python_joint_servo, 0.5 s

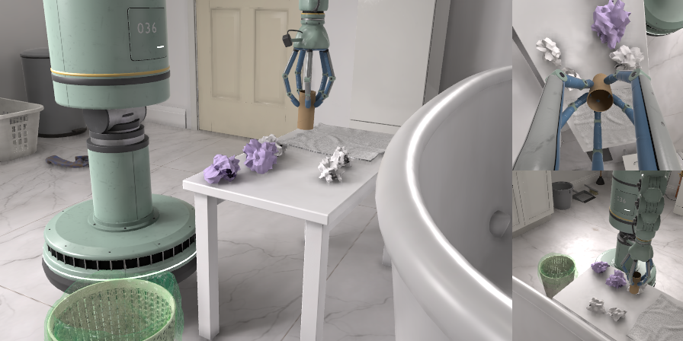R joints -3 25 -26 17 23 12 -75, 438 263 607, 0 0 -100, -33 94 0, 36, tips 0 -22 191, 28 -9 191, 17 23 191, -13 17 191, -19 -6 191. Torso joints 64. Camera 985 -906 856, -49 81 -32, 85 52 1
arm.servo_j([-0.047, 0.428, -0.453, 0.296, 0.401, 0.202, -1.311])
arm.gripper.move(0.036)
arm.move_thumb(0.000, -0.022, 0.191)
arm.move_index(0.028, -0.009, 0.191)
arm.move_middle(0.017, 0.023, 0.191)
arm.move_ring(-0.013, 0.017, 0.191)
arm.move_little(-0.019, -0.006, 0.191)
torso.move(0.064)

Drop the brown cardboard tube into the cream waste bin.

arm.servo_j([-0.041, 0.390, -0.378, 0.391, 0.744, 0.136, -1.628])
arm.gripper.move(0.021)
arm.move_thumb(0.000, -0.014, 0.188)
arm.move_index(0.011, -0.003, 0.186)
arm.move_middle(0.007, 0.009, 0.186)
arm.move_ring(-0.003, 0.005, 0.186)
arm.move_little(-0.005, -0.002, 0.186)
